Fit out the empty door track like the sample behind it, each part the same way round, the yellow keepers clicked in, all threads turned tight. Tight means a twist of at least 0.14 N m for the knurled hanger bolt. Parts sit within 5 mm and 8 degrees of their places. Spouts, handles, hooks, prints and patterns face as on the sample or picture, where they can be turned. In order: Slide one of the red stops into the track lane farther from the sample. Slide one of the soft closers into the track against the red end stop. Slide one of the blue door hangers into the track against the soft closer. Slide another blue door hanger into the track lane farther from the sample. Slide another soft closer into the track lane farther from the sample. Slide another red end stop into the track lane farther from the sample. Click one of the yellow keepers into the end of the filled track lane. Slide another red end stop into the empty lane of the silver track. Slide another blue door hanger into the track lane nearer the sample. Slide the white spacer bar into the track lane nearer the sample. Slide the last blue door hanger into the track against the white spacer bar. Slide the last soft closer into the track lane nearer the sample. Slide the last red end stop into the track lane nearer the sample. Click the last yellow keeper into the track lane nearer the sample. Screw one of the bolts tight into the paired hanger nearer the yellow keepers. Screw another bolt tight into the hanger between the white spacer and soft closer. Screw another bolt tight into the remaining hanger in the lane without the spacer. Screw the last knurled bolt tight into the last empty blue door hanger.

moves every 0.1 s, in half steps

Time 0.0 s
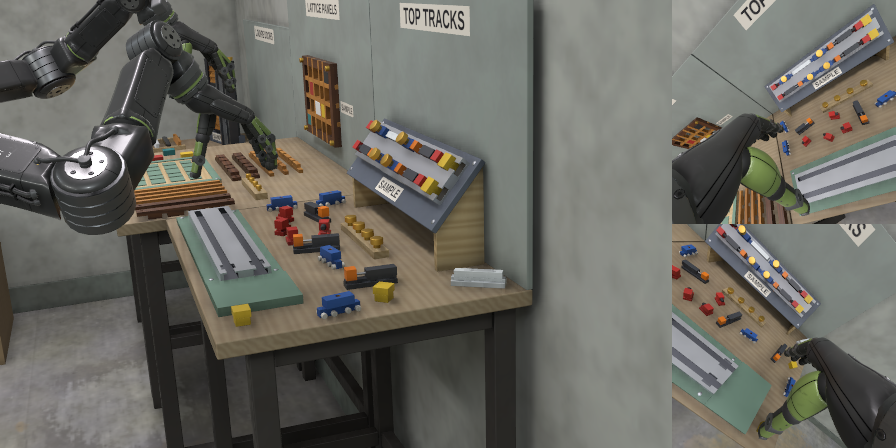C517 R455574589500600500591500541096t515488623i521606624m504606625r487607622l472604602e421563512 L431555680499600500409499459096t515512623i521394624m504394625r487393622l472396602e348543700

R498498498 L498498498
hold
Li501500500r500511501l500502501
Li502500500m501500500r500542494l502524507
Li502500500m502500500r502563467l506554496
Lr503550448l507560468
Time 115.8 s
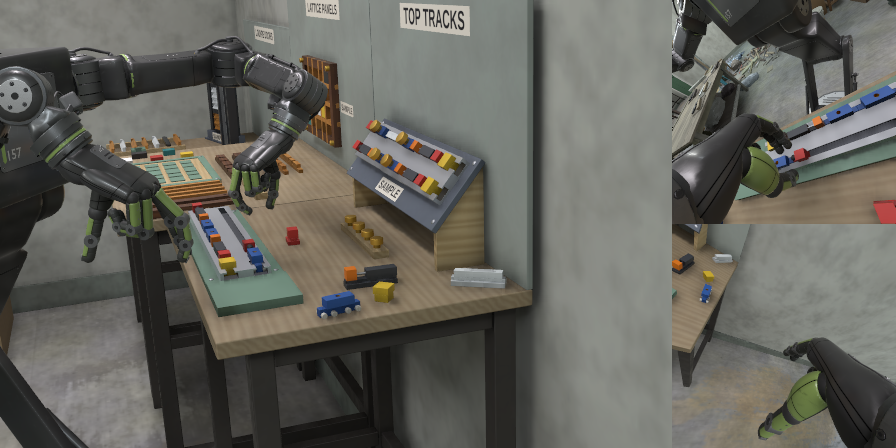C517 R436579500501600501600499495096t515488623i523606624m506606625r490540566l479539560e344561485 L458603635499600500588501547030t515476624i524431625m507431625r490459566l478461559e442544705

B500500501
B502498507
B505494518
B508490531
B511486543
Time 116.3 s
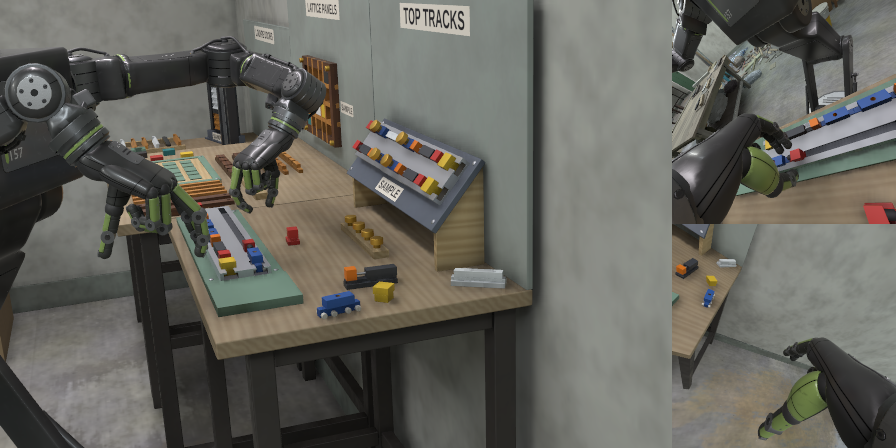C517 R443579502501600501600499501096t515488623i523606624m506606625r490540566l479539560e352561482 L458603639499600500586501551030t515476624i524431625m507431625r490459566l478461559e439545707

B515483553
B517480561
B519479568
B520478572
B521477574
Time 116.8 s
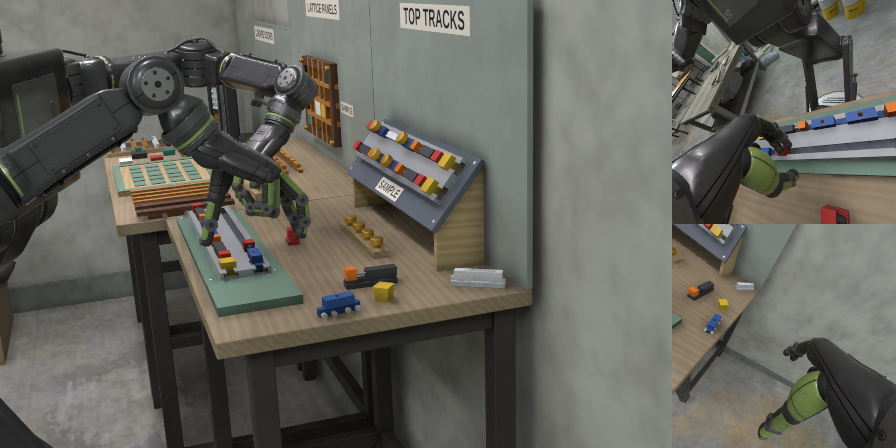C517 R474579515500600501597499524096t515488623i523606624m506606625r490540566l479539560e390561474 L456603651499600500571501570030t515476624i524431625m507431625r490459566l478461559e421545713

B521477574
B520477572
B518479567
B517481560
B514484551
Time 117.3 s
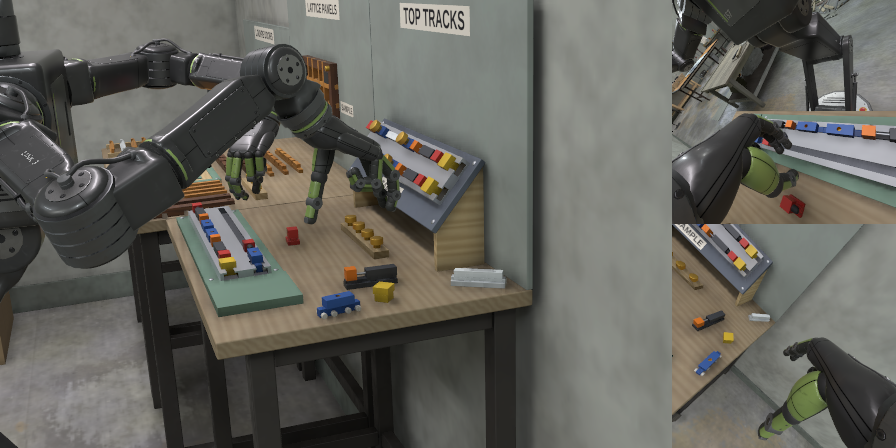C517 R504579538500600501587499549096t515488623i523606624m506606625r490540566l479539560e433561477 L450603664499600500550500587030t515476624i524431625m507431625r490459566l478461559e400544715

B511487541
B508491529
B505495517
hold
hold
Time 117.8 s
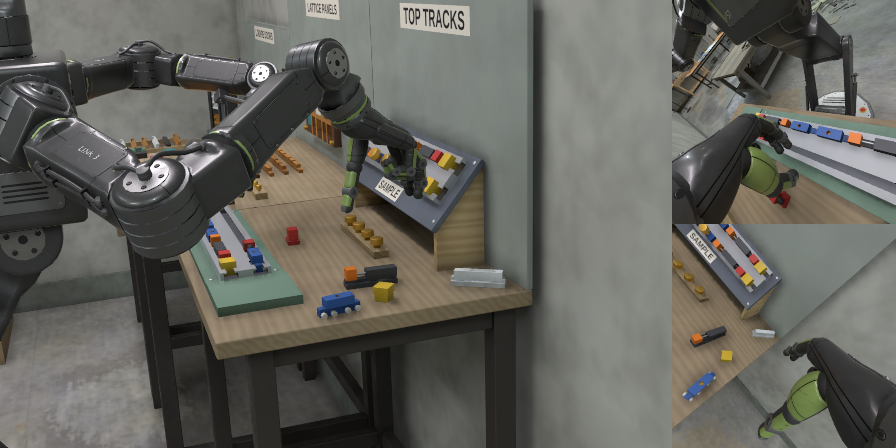C517 R513579549500600501582500557096t515488623i523606624m506606625r490540566l479539560e448561480 L447603669499600500541501591030t515476624i524431625m507431625r490459566l478461559e392544715

hold
hold
hold
hold
hold
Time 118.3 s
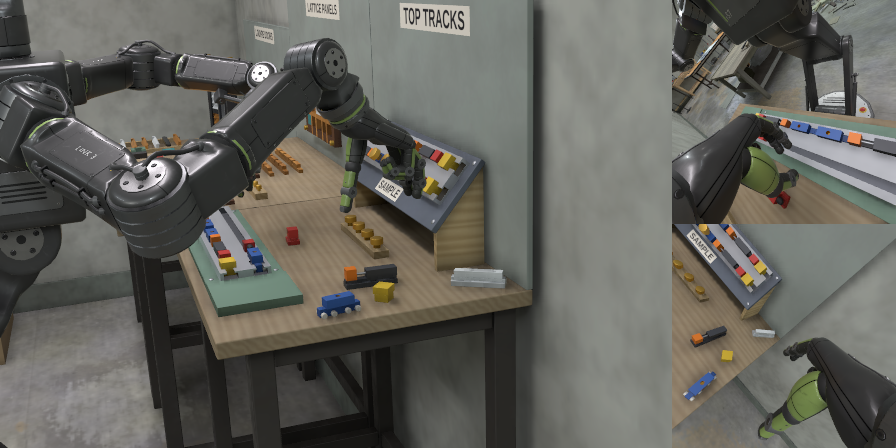C517 R513579549500600501582499557096t515488623i523606624m506606625r490540566l479539560e448561480 L447603669499600500541501591030t515476624i524431625m507431625r490459566l478461559e392544715

R493496507504502501500
R490498516511504504500
R487498522516504510500e500500500
R484498529520506513500e502496502
R482496537525510518500e502500502
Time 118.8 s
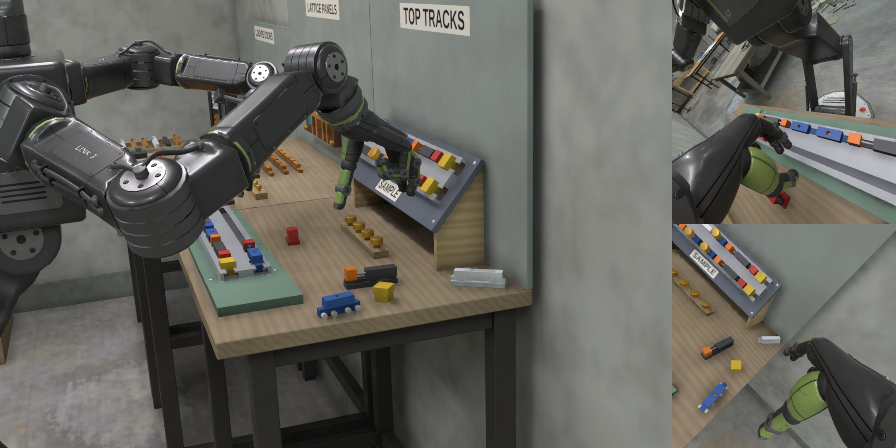C517 R510579554494599512584499554096t515488623i523606624m506606625r490540566l479539560e448561480 L447603669499600500541501591030t515476624i524431625m507431625r490459566l478461559e392544715

R477494546532512523500e502500502
R474492551537514527500e500498500
R470486553540516532500e500500500
R466482556545518539500e500498500
R469474558548522547500e497498496
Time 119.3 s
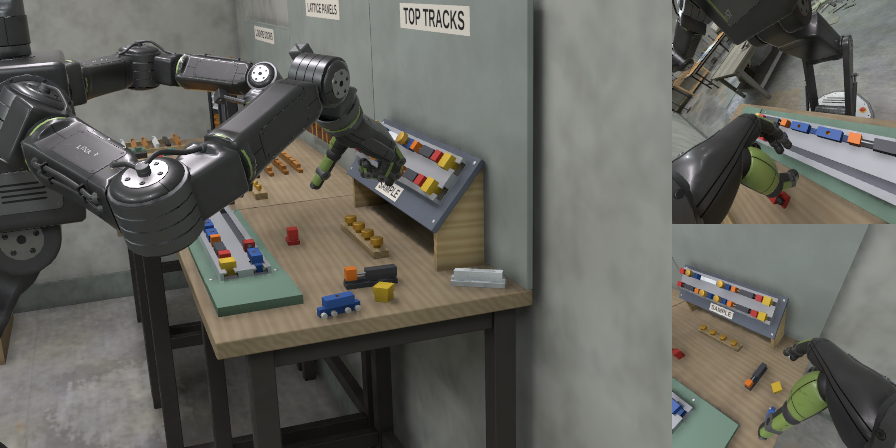C517 R502576570471583548590507543096t515488623i523606624m506606625r490540566l479539560e448561480 L447603669499600500541501591030t515476624i524431625m507431625r490459566l478461559e392545715

R471468557549526553500e500498500
R474462555550528561500e500500500
R480454550552530569500e502498502
R489450544553532577500e500496498
R498448537554534584500e500498500
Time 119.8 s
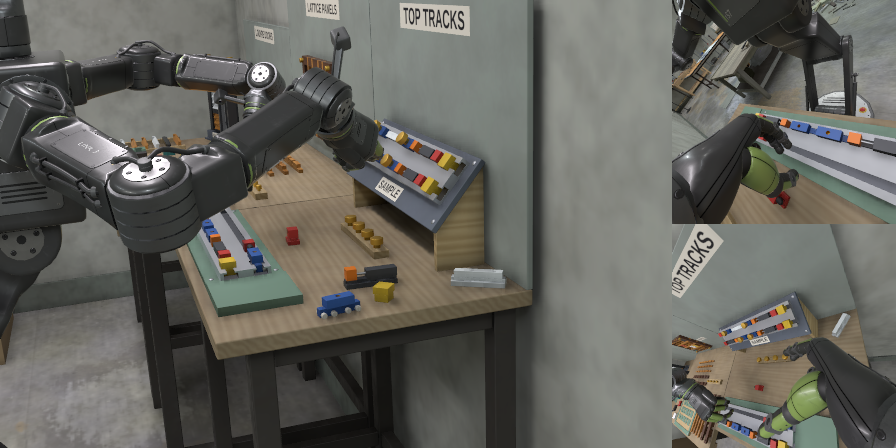C517 R496563586456524586584545530096t515488623i523606624m506606625r490540566l479539560e448560480 L447603669499600500541501591030t515476624i524431625m507431625r490459566l478461559e392545715

R510450527553534593500e498502498
R523454517554534599500e500500500
R537462506553536605500e497498496
R548470496554536611500e500498500
R557478489557534612500e500498500
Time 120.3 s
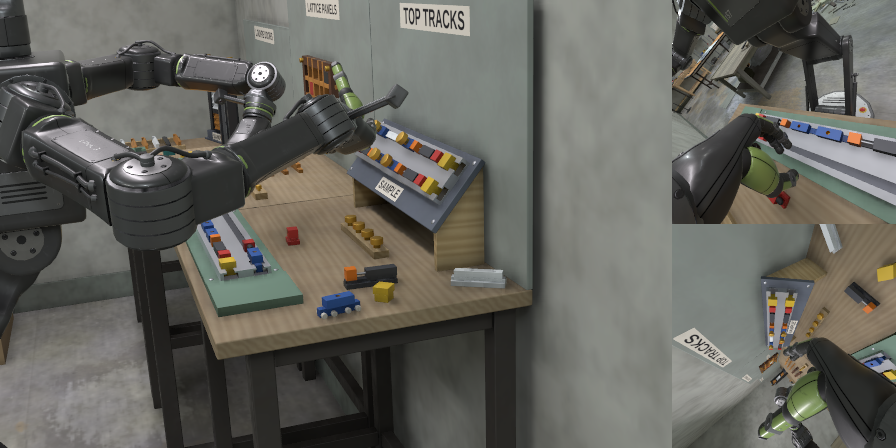C517 R506549590503451587527585546096t515488623i523606624m506606625r490540566l479539560e447559479 L447603669499600500541501591030t515476624i524431625m507431625r490459566l478461559e392544715

R562486482558534610500e502498502
R563490478558534606500e502496500
R557494477556532596500e505498503
R547498476550532587500
R539508478546530582500
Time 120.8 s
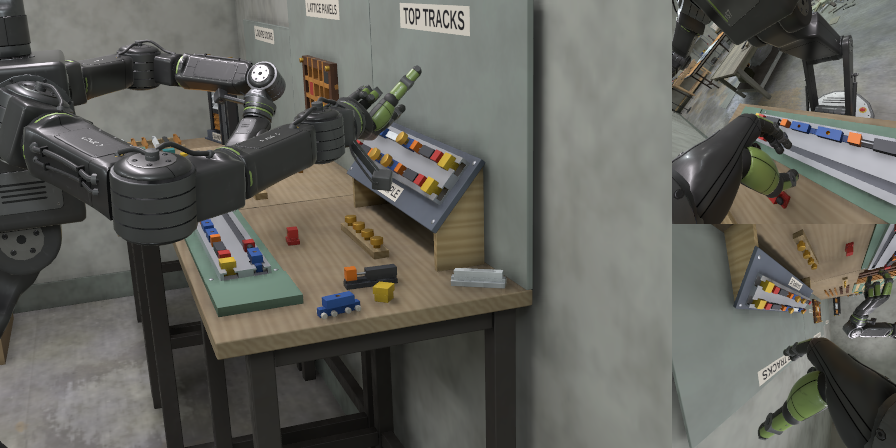C517 R526547582577455546478548585096t515488623i523606624m506606625r490540566l479539560e448558480 L447603669499600500541501591030t515476624i524431625m507431625r490459566l478461559e392544715

R531520481543528578500
R520534485537528577500e509496509
R508548487531526578500
R494556489529524576500
R483560493524524573500
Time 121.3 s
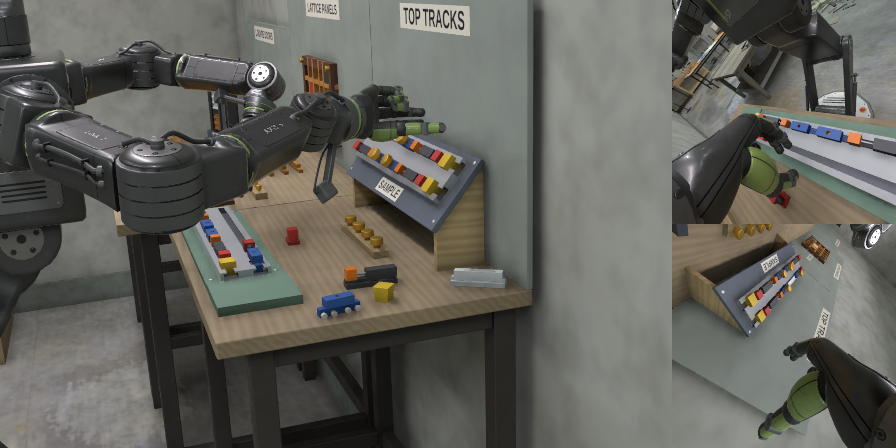C517 R532561577598514515485500599096t515488623i523606624m506606625r490540566l479539560e450556481 L447603669499600500541501591030t515476624i524431625m507431625r490459566l478461559e392544715

R471562495518522572500
R461562496515520568500
R453558497510518565500
R447552498508516562500
R443546499505514556500
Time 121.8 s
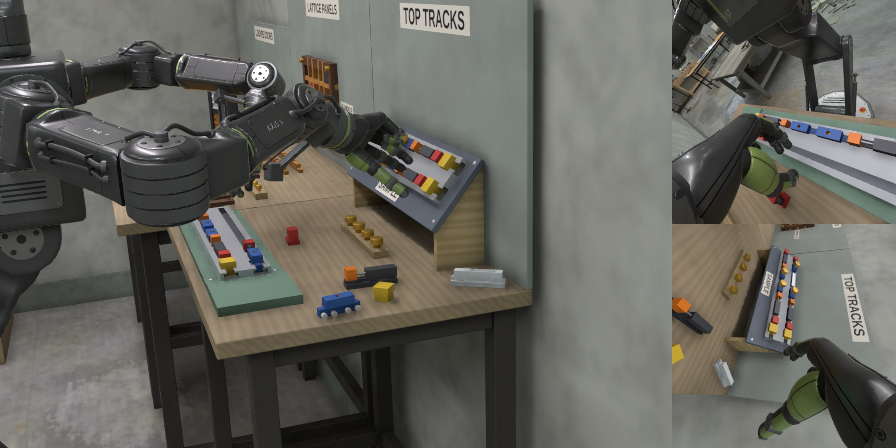C517 R520580575572570504510485598096t515488623i523606624m506606625r490540566l479539560e451554482 L447603669499600500541501591030t515476624i524431625m507431625r490459566l478461559e392544715

R441540499502514550500
R443532499499512545500
R447524498498508541500e504490501
R453520497498506535500e504486501
R459516496497506529500e505492503
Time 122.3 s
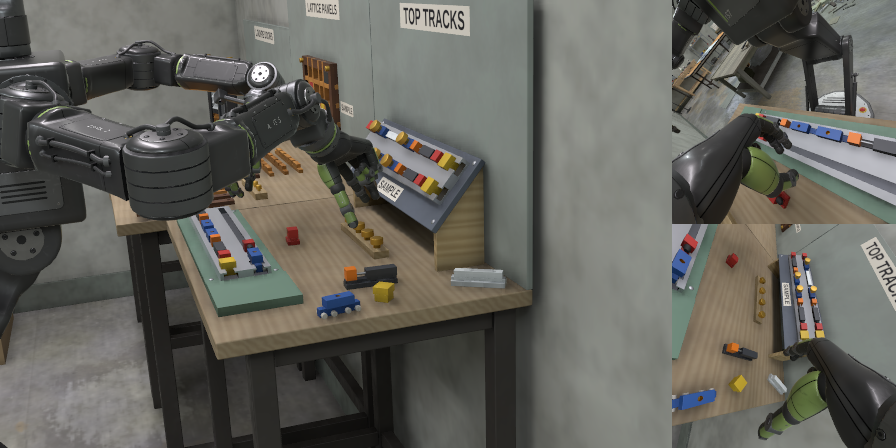C517 R504590574537593498524492597096t515488623i523606624m506606625r490540566l479539560e452552482 L447603669499600500541501591030t515476624i524431625m507431625r490459566l478461559e392545715

R465510498498506523500
R473506498499504516500
R484502499500502510500
R492500499
hold
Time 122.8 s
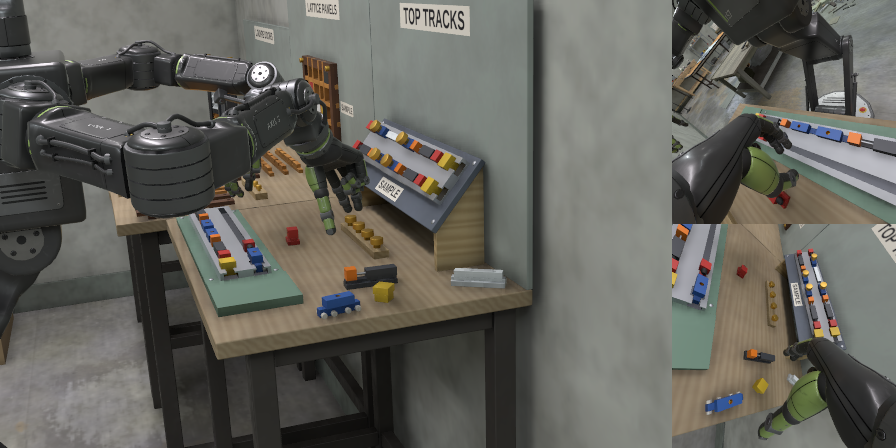C517 R498593574524597496528497596096t515488623i523606624m506606625r490540566l479539560e452552483 L447603669499600500541501591030t515476624i524431625m507431625r490459566l478461559e392545715

hold
R498498498
R500498500t500505501i500493501m500494500
R507502503t500512501i500485501m500488500
R519510505t500513501i501486501m500488500
R543520513t500513500i501489500m500488500
R568530521t500512500i500489500m500488500
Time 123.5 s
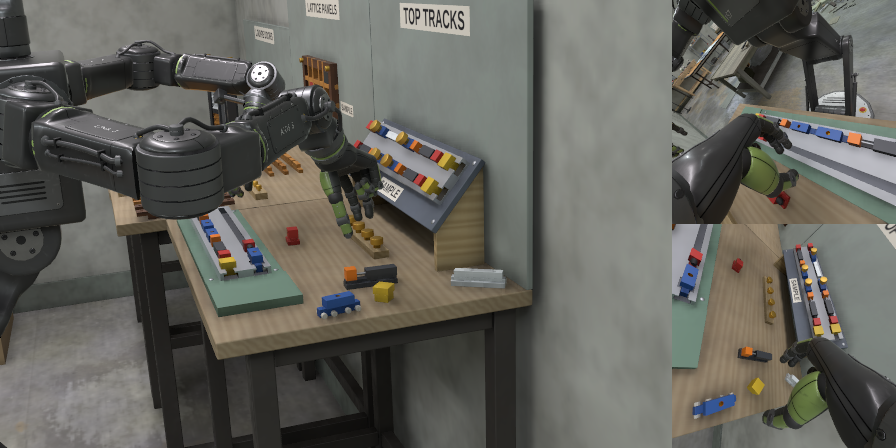C517 R505596576524597496528497596070t515504624i524588626m506591625r490540566l479539560e455553486 L447603669499600500541501591030t515476624i524431625m507431625r490459566l478461559e392545715

R581534525t500513500i500489500m500488500
R585534527t500513500i500489500m500488500
R587534526t500511500i500488500m500488500
R589534526t500510500i500489500m500488500
R587534526t500509500i500494500m500495500e534516575
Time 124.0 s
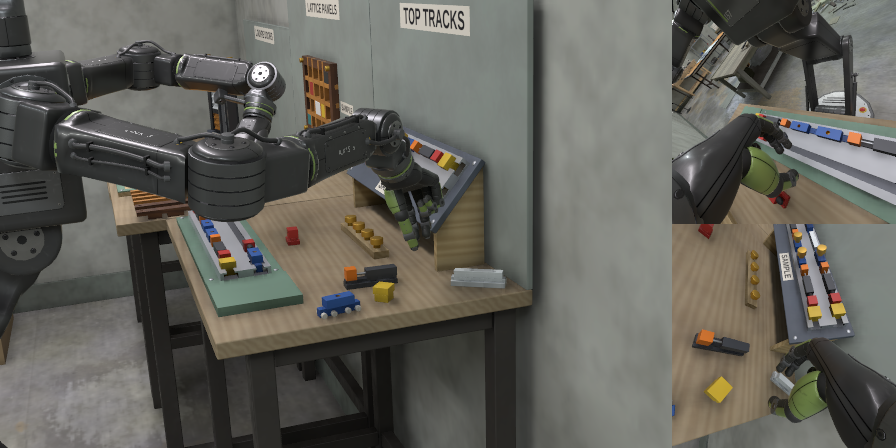C517 R529607584523597496528498596034t515522624i524569626m506571625r490540566l479539560e465559502 L447603669499600500541501591030t515476624i524431625m507431625r490459566l478461559e392545715

R588534528t500503500i500497500m500495500e532514584
R590532528502500498500t500503500e529516595
R585532525t501509497i499493498m500494498r500500499l500500499
R566526520t500502500i500499500m501499500r500499500
R542520511i500501500r500500501
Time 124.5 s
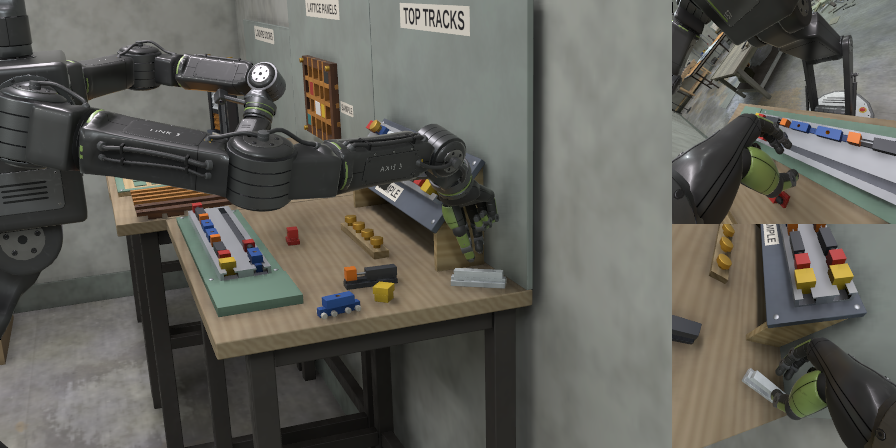C517 R550615591523597497528497596021t516530623i523564625m506566624r490540565l479539559e472563527 L447603669499600500541501591030t515476624i524431625m507431625r490459566l478461559e392545715

R519510505m500501501r500500501
R504502499
hold
R498498498
hold
hold
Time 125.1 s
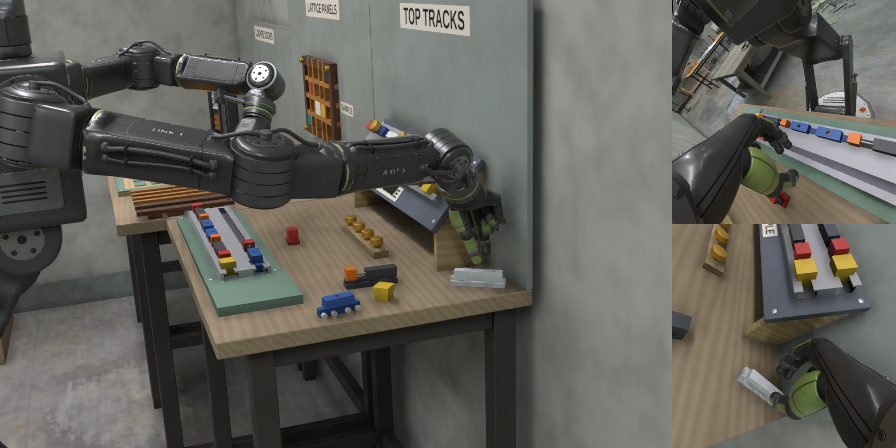C517 R553617591524597496528497596026t515526624i524567625m506567625r490540566l479539559e472564532 L447603669499600500541501591030t515476624i524431625m507431625r490459566l478461559e392545715

hold
hold
R495496497 L497498496
R495496495
hold
R498498498 L500498498
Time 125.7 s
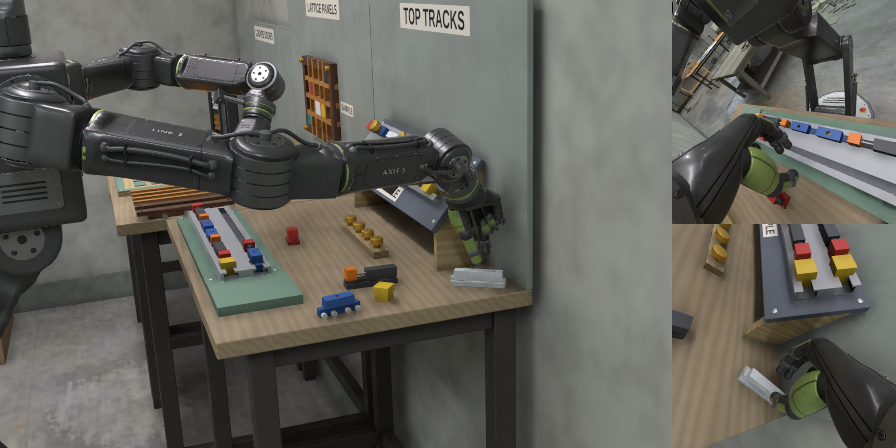C517 R553617591524597496528497596026t515526624i524567625m506567625r490540566l479539559e472564531 L447603669499600500541501591030t515476624i524431625m507431625r490459566l478461559e392545715

hold
hold
R495518497
R493538495
R495536495
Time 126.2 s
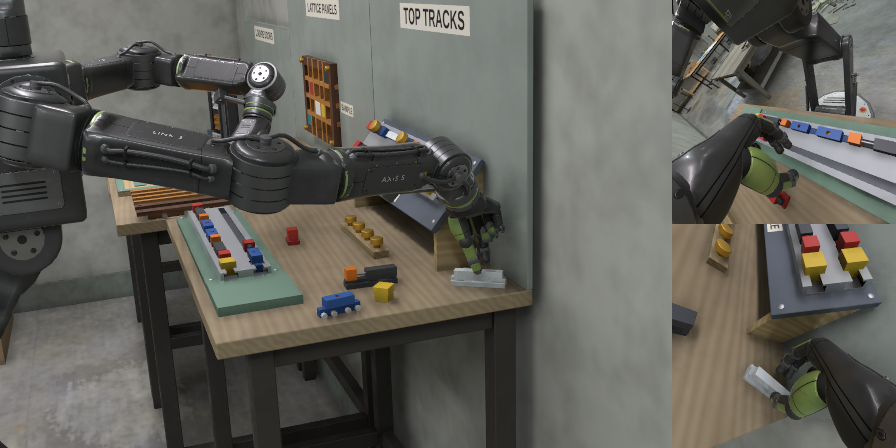C517 R552621591524597496528497596026t515526624i524567625m506567625r490540566l479539559e472566532 L447603669499600500541501591030t515476624i524431625m507431625r490459566l478461559e392545715

R498518498
R498506498
hold
hold
Rt500506500i500495500m500495500
hold
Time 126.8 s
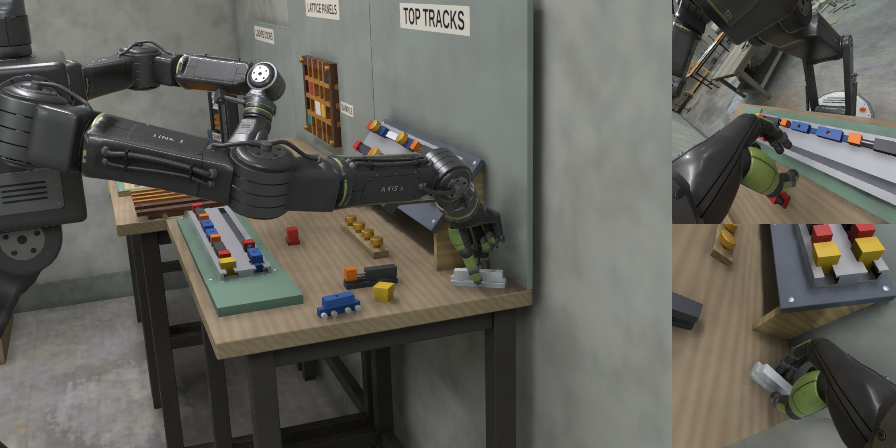C517 R552624591524597497528497596024t515528625i524566625m506566625r490540566l479539559e471567533 L447603669499600500541501591030t515476624i524431625m507431625r490459566l478461559e392545715

Rt500506500i500495500m500495500
Rt500505500i500495500m500495500
Rt500504500i500495500m500495500
Ri500495500m500494500
Rt500505498i500498499m500498498r500500499
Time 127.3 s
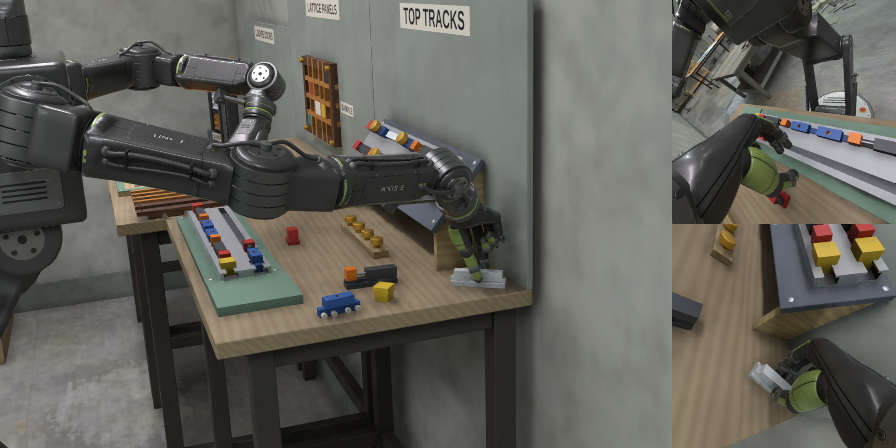C517 R553624591524597497528497596011t515533625i524559626m506559626r490540566l479539559e471567533 L447603669499600500541501591030t515476624i524431625m507431625r490459566l478461559e392545715

Rt501514495i499495498m500495497r500500497l500501498
Rt502522491i498492496m500492495l501500497
Rt502522492i498491497m499490496r500500497l501501497
R496494499i498490496m499490495r500500497l501501498
R492480499r500500497l501501498
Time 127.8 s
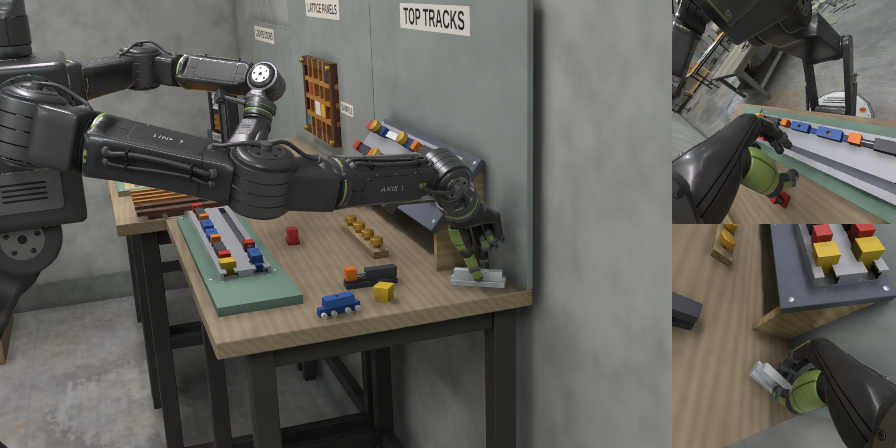C517 R552624591524597496528497596009t515536624i524560625m506559625r490540562l479540556e471567533 L447603669499600500541501591030t515476624i524431625m507431625r490459566l478461559e392545715

R488462500502504500500t502520493i498489496r500500497l500500498
R469454499502514500500r500500497l500500498
R447454500500520500500e494470428
R427460502500524500500t502520492r500501497l500501498
R409478502500526502500
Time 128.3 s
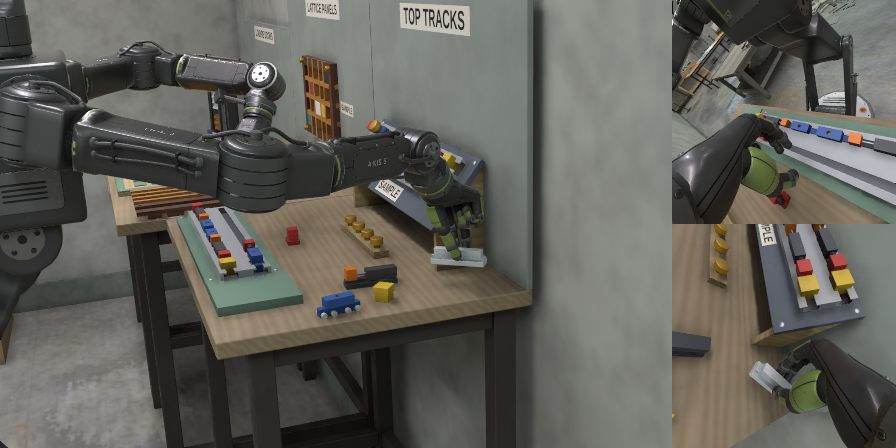C517 R544615591524597494539496592009t515536624i523560625m506559625r490540559l479540553e470561517 L447603669499600500541501591030t515476624i524431625m507431625r490459566l478461559e392545715

R397492504500530502500
R394496507500532502500r500501499l500501499
R394498507500532502500
R393498505500532502500
R395498505500532502500r499501499 L498498498
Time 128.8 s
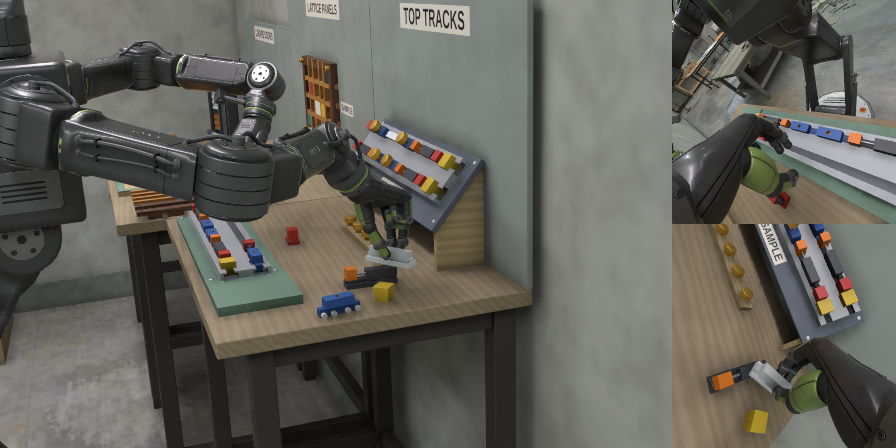C517 R514613591520597487565497575009t515536624i523560625m506559625r490542557l478542551e466561506 L447603669499600500541501591030t515476624i524431625m507431625r490459566l478461559e392545715

R395498505500532502500
R393498505500530502500e505512517
R395498505500530502500
R395500505498532502500
R393504505498532502500
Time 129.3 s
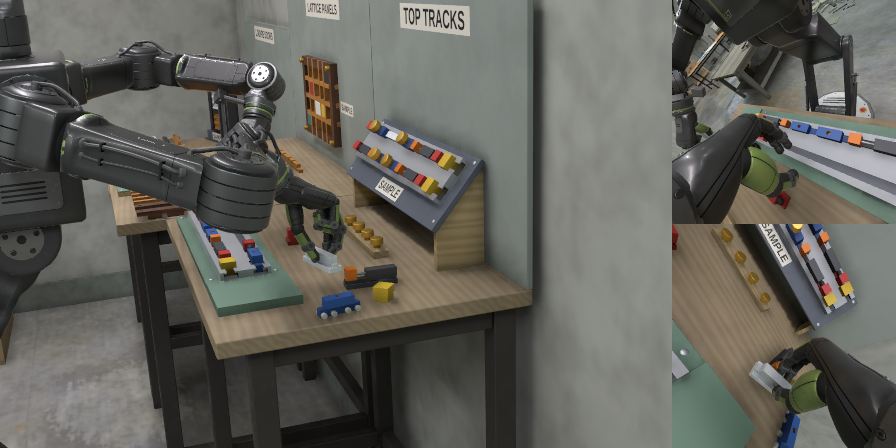C517 R485613592515597482585496553009t515536624i523560625m506559625r490542556l478542551e467566511 L447603669499600500541501591030t515476624i524431625m507431625r490459566l478461559e392545715

R399514504498532502500
R411530502498530502500
R432534503498526502500e497542557
R462524502498516502500
R484512501
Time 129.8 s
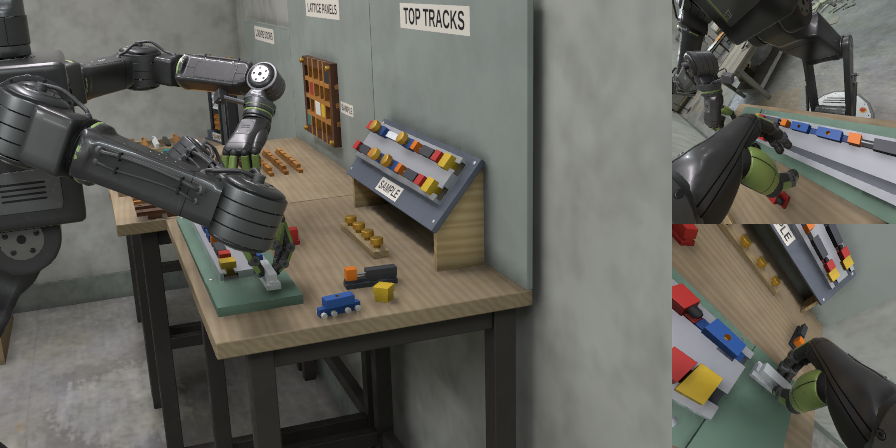C517 R465619593510597479595497531009t515536624i523560625m506559625r490542556l478542551e467577525 L447603669499600500541501591030t515476624i524431625m507431625r490459566l478461559e392545715

R496504499
hold
hold
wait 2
R500500498
hold
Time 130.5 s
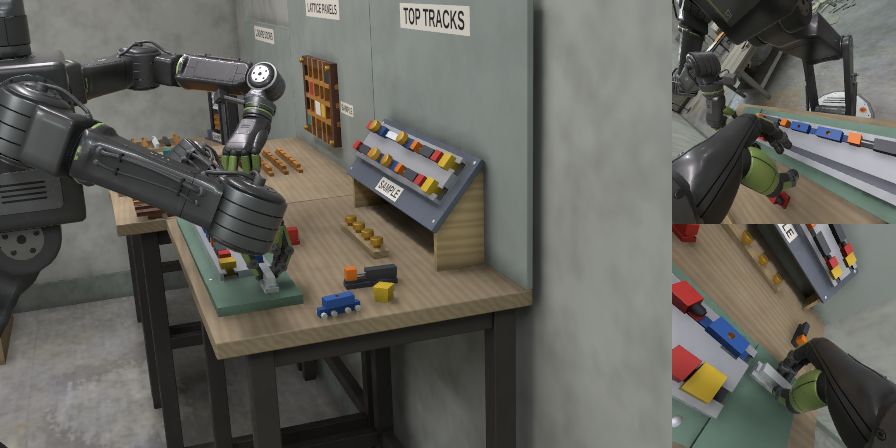C517 R465620593509597479595498530009t515536624i523560625m506559625r490542556l478542551e467578525 L447603669499600500541501591030t515476624i524431625m507431625r490459566l478461559e392545715

hold
R500498498
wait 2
Rt501511496i499494498m500495498
Rt500501500i500499500m500499500
Rt500498500i500502500m500502500
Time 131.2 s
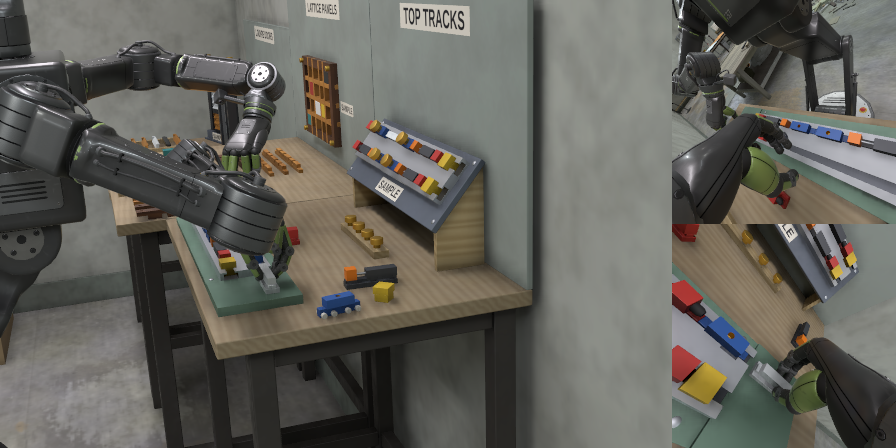C517 R465620593509597479595498530011t515534624i523560625m506560625r490542556l478542551e467578525 L447603669499600500541501591030t515476624i524431625m507431625r490459566l478461559e392545715

Rt500497500i500504500m500504500
Rt500492500i500509500m500509500r500499502l500499501
Rt500492500i500507500m500507500r500499504l501498503
Rl501498506
Rt500498500r500499506l500500504
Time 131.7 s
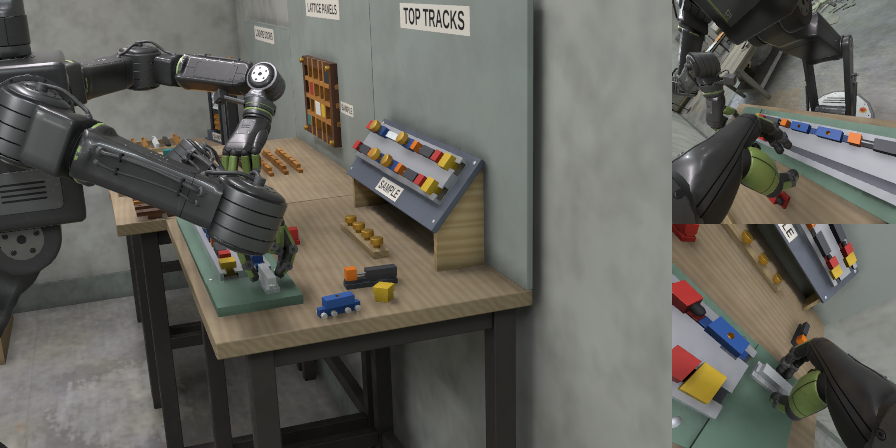C517 R465620593509597479595498531028t515526624i523568625m506568625r490541560l478540554e467578525 L447603669499600500541501591030t515476624i524431625m507431625r490459566l478461559e392545715

Rl500500502
Rr500500505l500500502
R499496496506500501500r500500502
R499490494519500505500r500500502
R501486492528502508500l501500501
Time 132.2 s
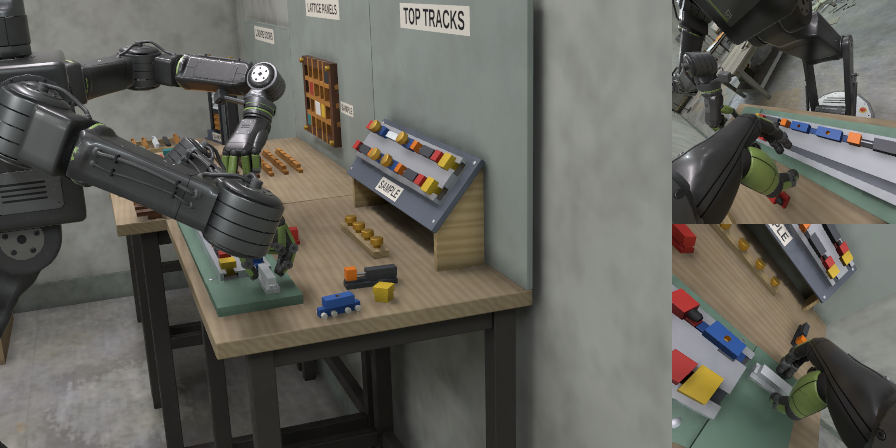C517 R465619593506599488595498530028t515525624i523569625m506568625r490540566l478540558e466577521 L447603669499600500541501591030t515476624i524431625m507431625r490459566l478461559e392545715

R500484490530502509500
R501486492525500506500
Rl500499501
R500496498502500502500
R498498500
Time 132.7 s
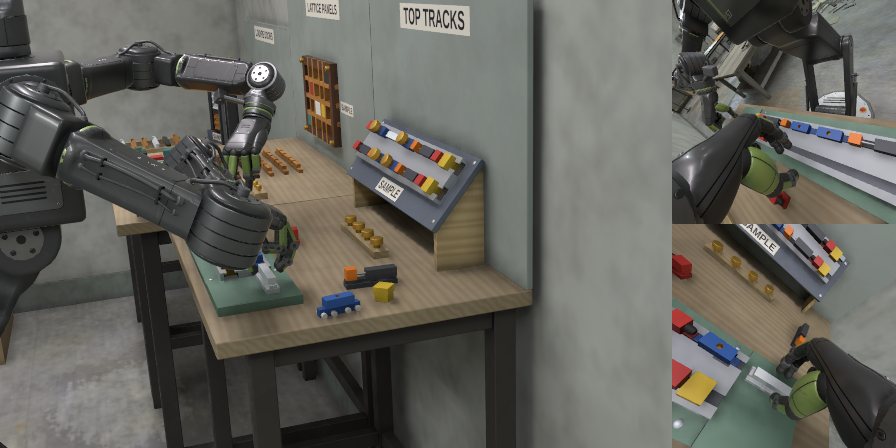C517 R465617592502600502596498529028t515525624i523569625m506568625r490540566l478539559e463577511 L447603669499600500541501591030t515476624i524431625m507431625r490459566l478461559e392545715

hold
R498502498
R500508498
R502510500
R500506500
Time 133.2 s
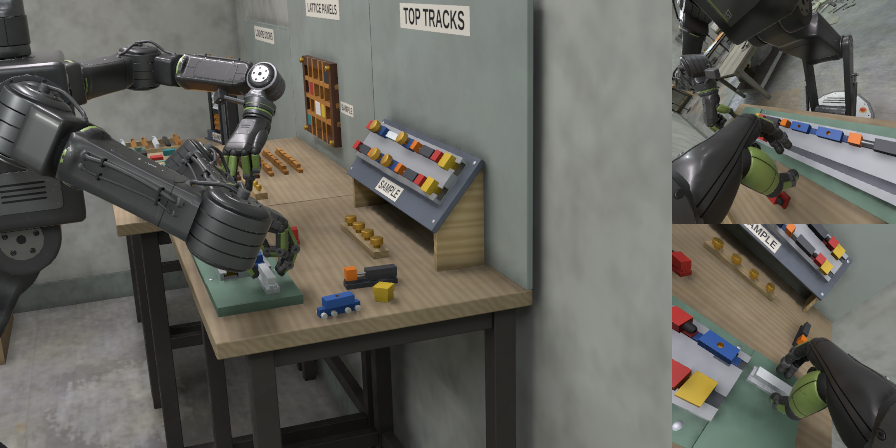C517 R465619593502600501596498529028t515525624i523569625m506568625r490540566l478539559e463578511 L447603669499600500541501591030t515476624i524431625m507431625r490459566l478461559e392545715

R498502498
R498500498
hold
Rt500505500i500496500m500495500
Ri500495500
Rt500505500m500495500
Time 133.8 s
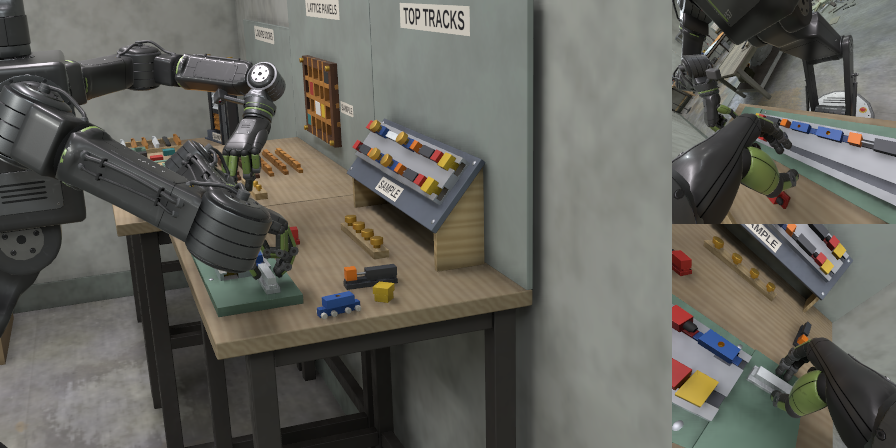C517 R465619593502600501596498529020t515529624i523565625m506564625r490540566l478539559e462578511 L447603669499600500541501591030t515476624i524431625m507431625r490459566l478461559e392545715

Rt500504500i500495500m500495500
Rt500504500i500495500m500495500
Rt500504500i500495500m500495500
Rt500505500i500495500m500495500
Rt500501500i500498500m500499500
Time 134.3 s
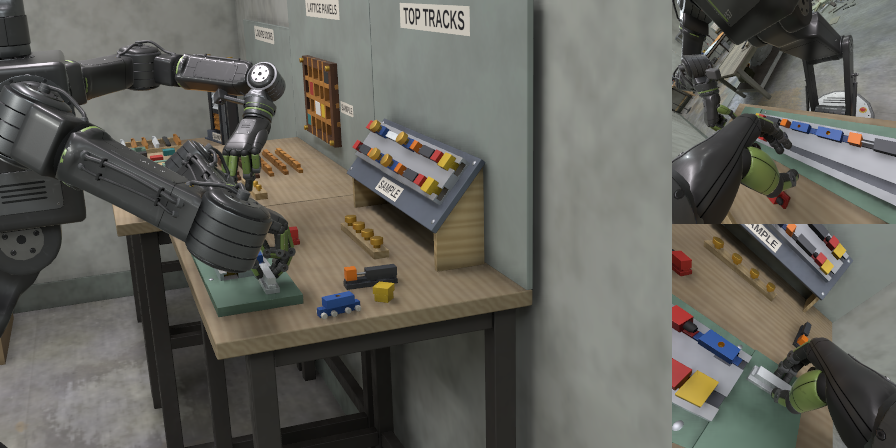C517 R465619593502600501596498529011t515533625i524559626m506559626r490540566l478539559e462578511 L447603669499600500541501591030t515476624i524431625m507431625r490459566l478461559e392545715

Rt501509497i500497498m500496498r500500499l501500499
Rt501517494i499493497m500493496r500500497l501500497
Rt502523491i498490496m499490495
R498492498500504500500t502521492m499490495r500500497l501500497
R496486501500510500500i498489496m499489495r500500497l501501498
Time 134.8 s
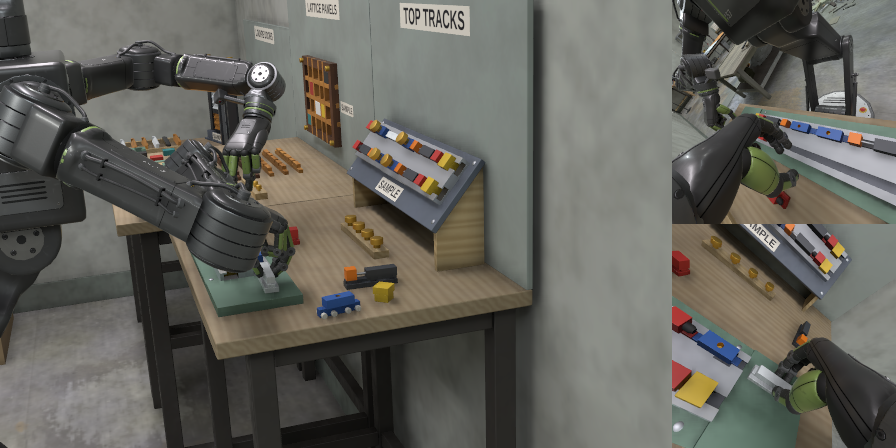C517 R465619593502600501596498527009t515535624i523559625m506558625r490540563l479539556e463578511 L447603669499600500541501591030t515476624i524431625m507431625r490459566l478461559e392545715

R492492503500516500500l501501498e508502527
R489502506500522500500r500500497l500500498
R490506504500520500500
R494506501500512500500r500501497l500500498
R498504498500506500500
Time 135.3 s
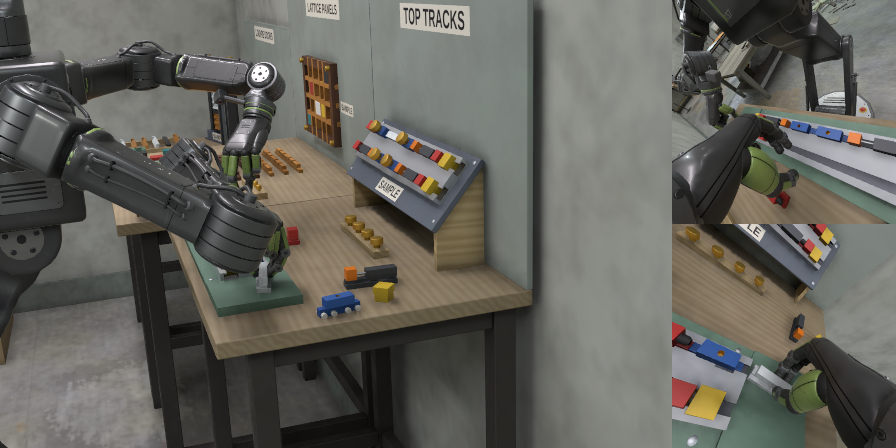C517 R463620594502600501599498512009t515535624i523559625m506558625r490540559l479540553e463581518 L447603669499600500541501591030t515476624i524431625m507431625r490459566l478461559e392545715

hold
Rr500501498l500501499
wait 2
R498500502500496500500r499501499l500501499
R495500507500494500500
R493500505
